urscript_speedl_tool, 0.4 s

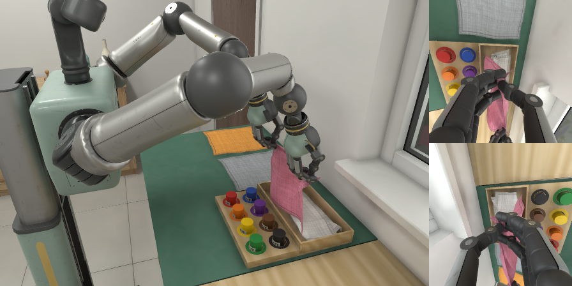R 246 487 754, 33 94 9, -90 34 -26, 0, tips 0 -2 143, 23 1 144, 0 14 149, -23 0 143. L 170 481 932, 33 94 9, 91 -34 25, 0, tips 0 4 142, 23 0 143, 0 -13 148, -23 -3 145. Base. Camera 721, -1 46 89, 100 2 0

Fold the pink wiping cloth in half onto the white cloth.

speedl(in_tool([-0.001, 0.033, 0.004, 0.00, 0.00, 0.00]), a=5) # right
rq_move(255) # right
set_thumb([0.000, 0.000, 0.000]) # right
set_index([0.000, 0.000, 0.000]) # right
set_middle([0.000, 0.000, 0.000]) # right
set_ring([0.000, 0.000, 0.000]) # right
speedl(in_tool([-0.001, -0.016, 0.011, 0.00, -0.02, 0.00]), a=5) # left
rq_move(255) # left
set_thumb([0.000, 0.000, 0.000]) # left
set_index([0.000, 0.000, 0.000]) # left
set_middle([0.000, 0.000, 0.000]) # left
set_ring([0.000, 0.000, 0.000]) # left
set_base([0.000, 0.000, 0.000])
